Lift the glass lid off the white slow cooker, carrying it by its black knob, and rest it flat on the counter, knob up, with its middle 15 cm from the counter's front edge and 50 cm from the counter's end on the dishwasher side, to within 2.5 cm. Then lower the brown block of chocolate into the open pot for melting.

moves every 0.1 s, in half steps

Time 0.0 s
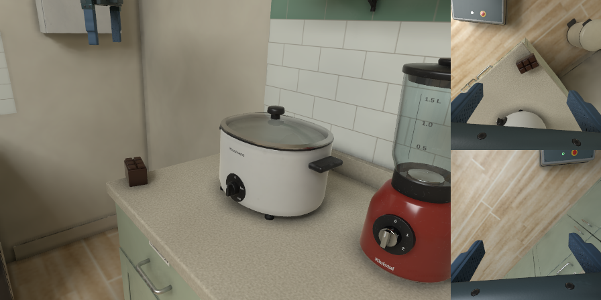C522 R423517257500600500512500599110e347415244 L428516458500600500512500599110e356450512

R498498499 L497498501
L505498503499496497500
L513498509496492495500
L531496518494484491500
L546496528490476486500
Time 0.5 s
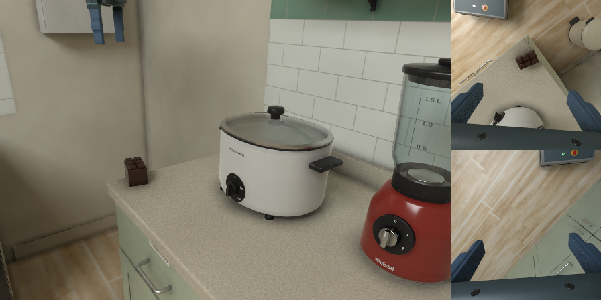C522 R423517256500600500512500599110e347415244 L431516460503600498506502600110e356453514

L560496539487468484500
L568496547483464482500
L573498550482460484500
L571498552482458484500
L570500550481458485500
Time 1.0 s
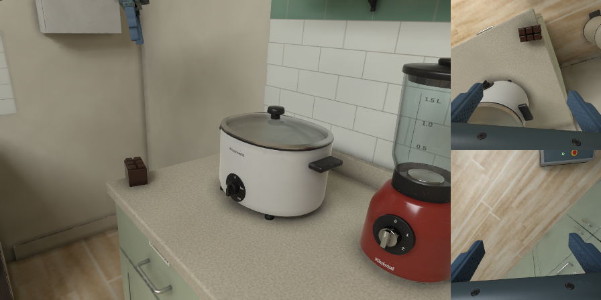C522 R423517257500600500512500599110e347415244 L446516470517598488480515597110e358472520

L568500549481458485500
L565502550480458487500
L564504552479458489500e529602507
R496498499 L563508551478458490500e532592502
L561510552477458492500e525564498
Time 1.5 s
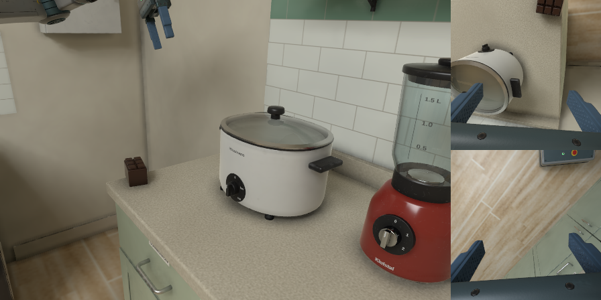C522 R423517257500600500512500599110e347415244 L460517481529594480455532583110e364494523

L559512548477460495500e529576495
L559514546476460496500e537590491
L559518541475460498500e547600483
L560522539474460500500e550596478
L561524535473460501500e555590471
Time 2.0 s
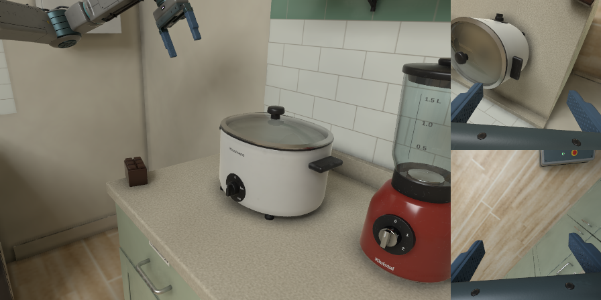C522 R423517257500600500512500599110e347414244 L473521491538589473434546560110e371511520

L561526531473460501500e557584468
L562530526472462503500e560578463
L561532521472464506500
L563534513470464509500
L563536506469466511500
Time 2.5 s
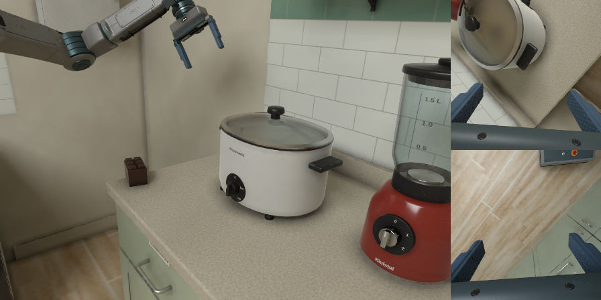C522 R423517257500600500512500599110e347415244 L487528496542584466420552529110e384526513

L566536498468466512500
L569538490469468515500
L569538478467468517500
L571538468468470520500
L573536454468472520500
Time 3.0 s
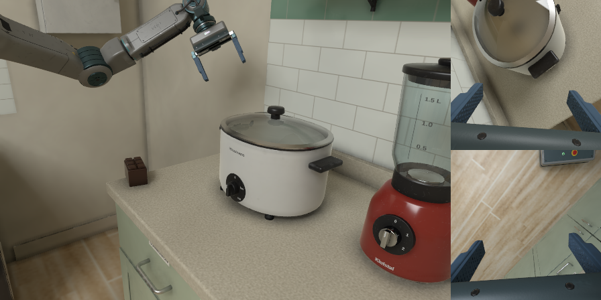C522 R423517257500600500512500599110e346415244 L502537494542579456411545497110e400536501

L575534444469476522500
L576530428469478525500
L576526413469480530500
L574518398470482531500
L571512384472486532500
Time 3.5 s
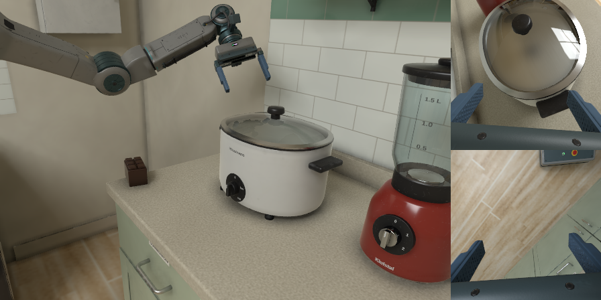C522 R423517257500600500512500599110e346415244 L518543478534575443406524475110e419538484

L563504379475490531500
L554496380479492529500
L541490398485494526500
L527488419490498519500
L515490448494498513500
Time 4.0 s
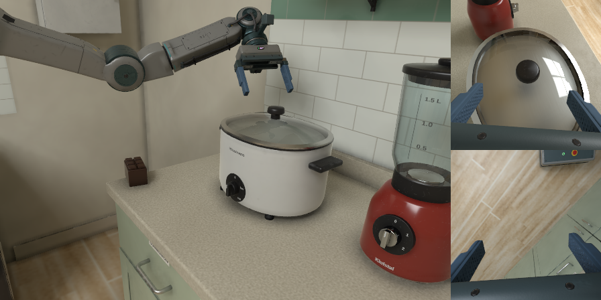C522 R423517256500600500512500599110e346415244 L529543456522572435405502469110e433531467

hold
L499496490499500502500
hold
hold
hold
hold
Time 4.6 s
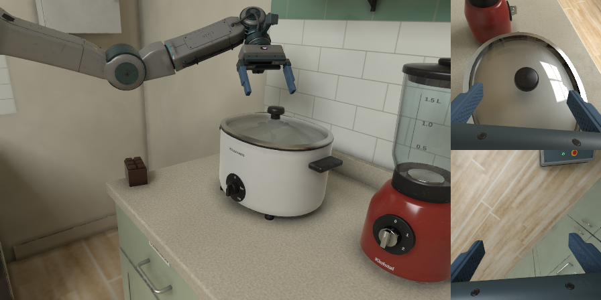C522 R423517257500600500512500599110e346415244 L529543454521572434405500469110e435530464

hold
L496496499
L494494501
L494494501
hold
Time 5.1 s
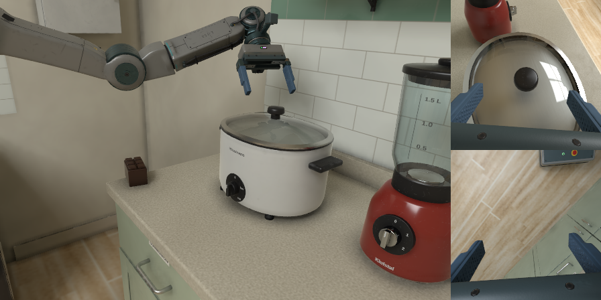C522 R423517257500600500512500599110e346415244 L529542454521572434405500469110e435530465

hold
hold
L500508486500500500482
L503522473500500500461
L509538458
L511546450500500500464
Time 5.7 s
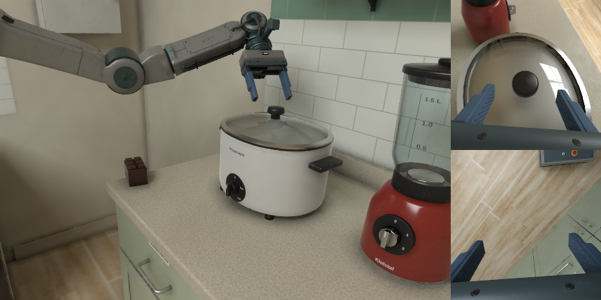C522 R423517257500600500512500599110e346415244 L530546451521572434405500469080e435532463

L512544453
L507536464
L503520478
hold
hold
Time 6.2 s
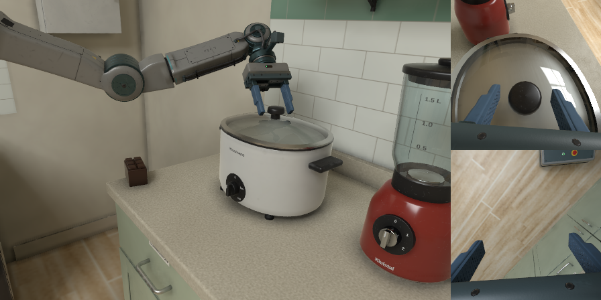C522 R423517257500600500512500599110e346415244 L532553444521572434405500469066e435536459

L497498501498500499460
L498498499498500499460
L498498499500500500460
hold
hold
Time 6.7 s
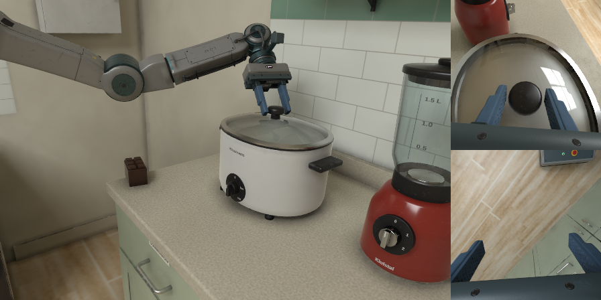C522 R423517257500600500512500599110e346415244 L532553444521572434405500469043e435536459

L496496499501500498460
L496496499501500498490
L496496499500500500490
L496494499500500500490
L496484499
L496470499
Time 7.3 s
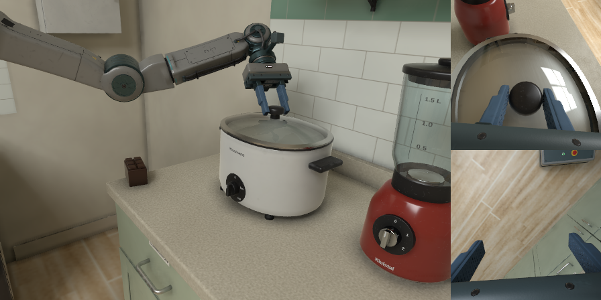C522 R423517257500600500512500599110e346415244 L532553444521572434405500469043e435536459

L497450501
L496438499499500497500
L496438499
L496450499
L496466499
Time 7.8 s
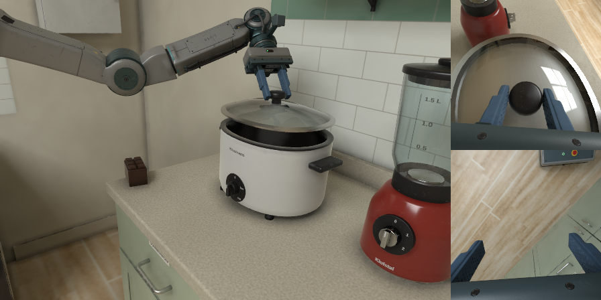C522 R423517257500600500512500599110e346415244 L532543444522572434405500469043e437532459

hold
hold
hold
hold
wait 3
L496492499
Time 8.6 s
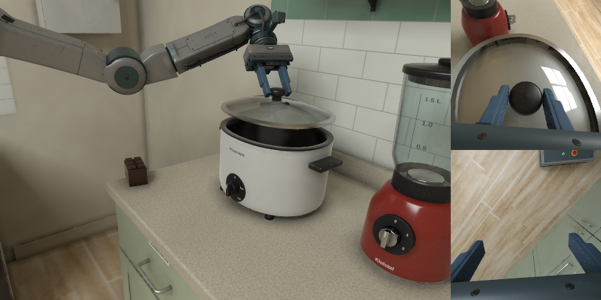C522 R423517257500600500512500599110e346415244 L532542444522572434405500469043e437532459

hold
L494492498
hold
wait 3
L495494490500498500500
L493494474499494502500
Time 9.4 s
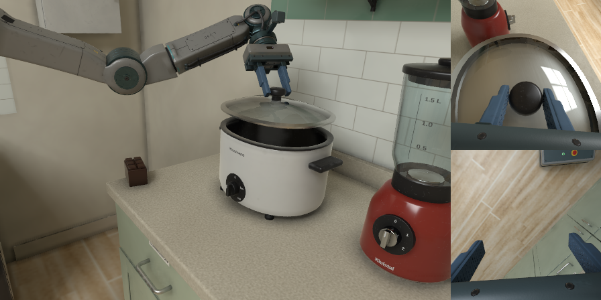C522 R423517257500600500512500599110e346415244 L532541444522572434405500469043e437532459

L491494448499490502500
L487492425500488500500
L485494399500484500500
L482494381498482499500
L481494368498480499500
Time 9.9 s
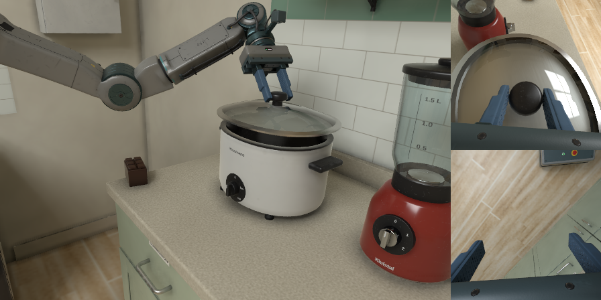C522 R423517257500600500512500599110e346415244 L531542428528572437409500460043e435542452

L481494365498478499500
L481492365498478499500
L481494365498478499500
L481494365498478499500
L481500365498478499500
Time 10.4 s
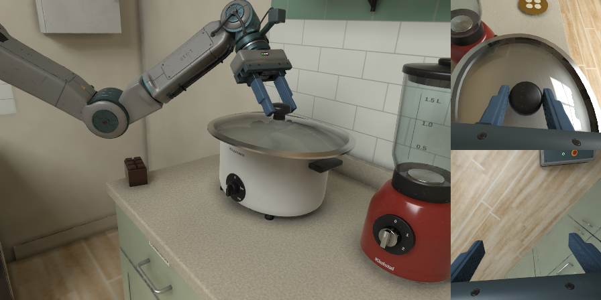C522 R423517257500600500512500599110e346415244 L528542400538572442416500445043e433554435

L481514368497478501500
L483534376499480502500
L486562397500482500500
L488588420500486500500
L493612452498490499500
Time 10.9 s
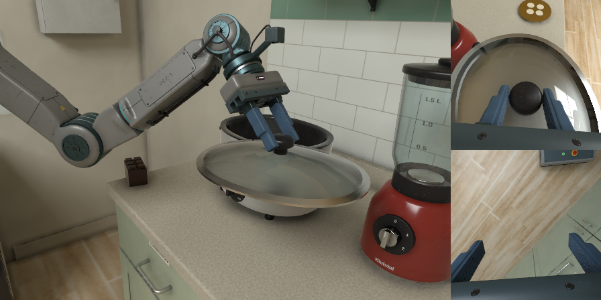C522 R423517256500600500512500599110e346415244 L526551375546572448425500434043e426563413

L497624479
L500630500
L501632513
L501628520
L503618521
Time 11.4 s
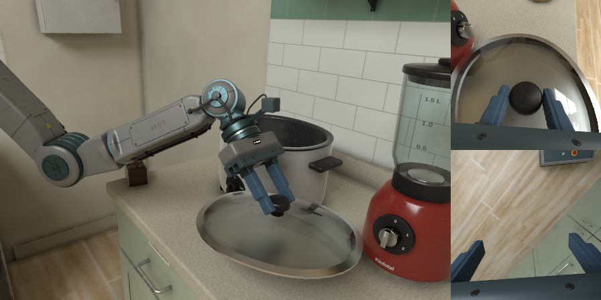C522 R423517256500600500512500599110e346415244 L526579373547572449427499432043e417573412

L501594520
L500572514
L498550511
L498538506502498501529
hold
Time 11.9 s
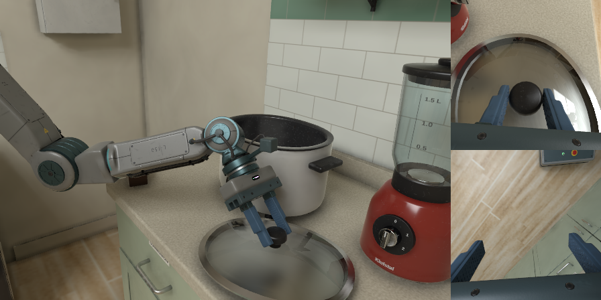C522 R423517256500600500512500599110e346415244 L527595376547572449427499432043e413576414

hold
L496498502
L496500502500500500500
hold
hold
